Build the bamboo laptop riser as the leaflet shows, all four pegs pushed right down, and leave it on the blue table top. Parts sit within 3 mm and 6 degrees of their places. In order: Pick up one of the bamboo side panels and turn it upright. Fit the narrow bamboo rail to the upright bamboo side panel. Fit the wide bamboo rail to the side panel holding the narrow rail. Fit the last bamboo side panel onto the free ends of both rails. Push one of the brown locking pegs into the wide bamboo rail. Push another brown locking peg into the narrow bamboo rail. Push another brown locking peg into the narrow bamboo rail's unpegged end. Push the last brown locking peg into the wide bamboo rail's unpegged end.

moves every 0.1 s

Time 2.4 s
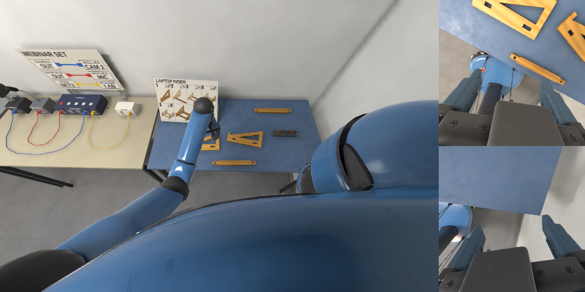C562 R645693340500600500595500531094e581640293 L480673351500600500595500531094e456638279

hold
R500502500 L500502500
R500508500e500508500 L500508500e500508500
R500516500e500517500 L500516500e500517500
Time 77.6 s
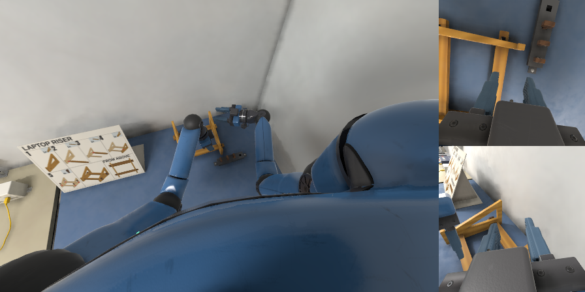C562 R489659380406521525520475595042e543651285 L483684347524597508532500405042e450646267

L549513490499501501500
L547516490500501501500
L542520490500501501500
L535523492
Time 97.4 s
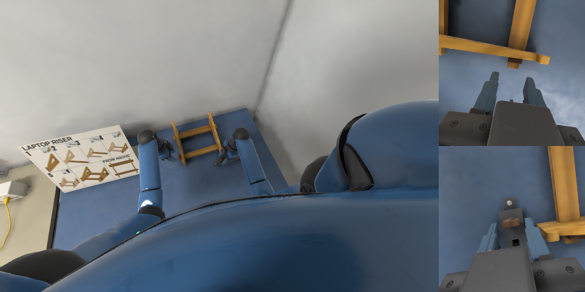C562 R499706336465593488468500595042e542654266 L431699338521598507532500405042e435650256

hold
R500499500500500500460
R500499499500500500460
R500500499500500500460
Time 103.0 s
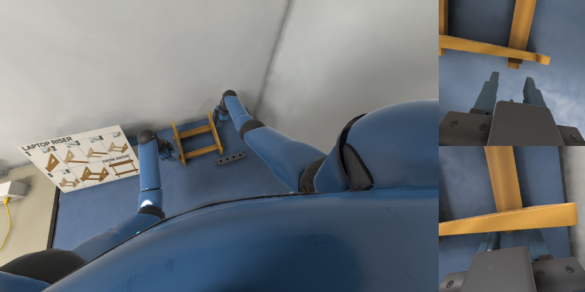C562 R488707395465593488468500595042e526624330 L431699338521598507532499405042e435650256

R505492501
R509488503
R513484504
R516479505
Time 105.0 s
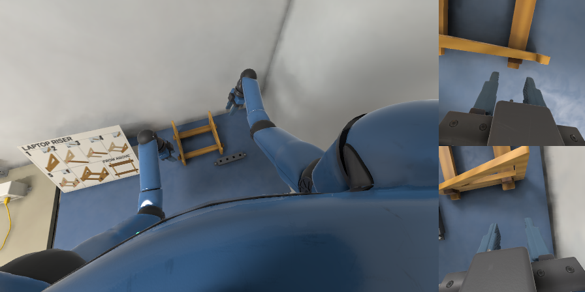C562 R509682403465593488468500595042e537625330 L431699338521598507532500405042e435650256

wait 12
R500499500
done
